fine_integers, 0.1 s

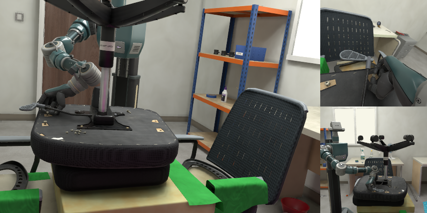R 606 67 818, 42 -2 -91, 13 -99 8, 2, tips 18 34 105, 18 59 108, 6 44 68, -10 41 60, -22 41 55. Camera 1526 888 1144, -91 -37 -21, -40 91 11
60638,6672,81763,30096,2163,6623,202,1780,3426,10535,1849,5885,10757,630,4371,6798,-959,4139,6038,-2173,4080,5483

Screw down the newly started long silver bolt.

60640,6666,81772,30088,2151,6618,453,1223,3329,10538,2407,5981,10756,630,4374,7012,-959,4084,6248,-2122,3981,5677
